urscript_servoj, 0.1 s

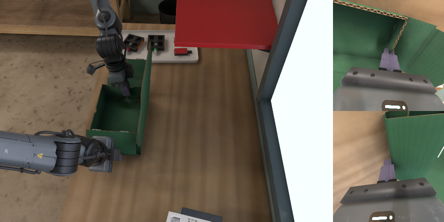R joints 3 44 -47 84 -34 -12 81, 328 -209 65, 19 48 -86, -8 88 47, 0. L joints 7 22 -63 86 -16 -64 86, 290 71 51, 17 1 -99, -10 100 -1, 3. Torso joints 742. Base. Camera 568 -713 937, -11 63 -77, 99 17 0
servoj([0.0531, 0.7650, -0.8237, 1.4646, -0.5847, -0.2089, 1.4087]) # right
rq_move(255) # right
servoj([0.1253, 0.3899, -1.1081, 1.4964, -0.2864, -1.1190, 1.4975]) # left
rq_move(247) # left
set_torso([0.742])
set_base([0.000, 0.000, 0.0000])

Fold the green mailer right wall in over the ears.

servoj([0.0511, 0.7689, -0.8224, 1.4672, -0.5865, -0.2047, 1.4094]) # right
servoj([0.1326, 0.3905, -1.1309, 1.4749, -0.2672, -1.0993, 1.4921]) # left
rq_move(255) # left
set_base([0.000, 0.000, 0.0001])
